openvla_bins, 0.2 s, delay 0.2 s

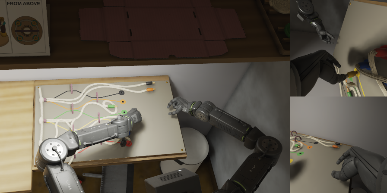R 113 61 1603, -68 47 56, -15 -83 53, 13, tips 12 21 104, 13 57 105, 5 37 62, -8 34 55, -18 33 50. L -67 94 1533, -35 -5 94, -90 29 -32, 13, tips 13 -21 105, 13 -57 105, 5 -36 62, -8 -34 55, -18 -34 49. Base. Camera 1385, 14 -55 -82

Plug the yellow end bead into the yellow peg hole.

128 128 128 128 128 128 40 128 128 128 128 128 128 128 128 128 128 128 128 128 128 128 129 126 125 116 123 100 42 128 128 128 128 128 128 128 128 128 128 128 128 128 128 128 128 128 128
